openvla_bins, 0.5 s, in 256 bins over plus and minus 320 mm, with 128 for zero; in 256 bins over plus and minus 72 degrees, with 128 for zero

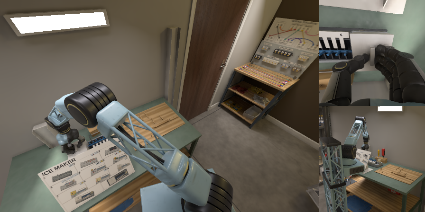R -592 287 859, -8 76 64, -83 30 -46, 17, tips 0 -20 174, 30 21 178, 0 21 178, -30 22 178. Base. Camera 928, 0 -73 -69

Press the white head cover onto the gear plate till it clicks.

128 125 125 128 128 128 29 128 128 128 128 128 128 128 127 128 128 128 128 128 128 128
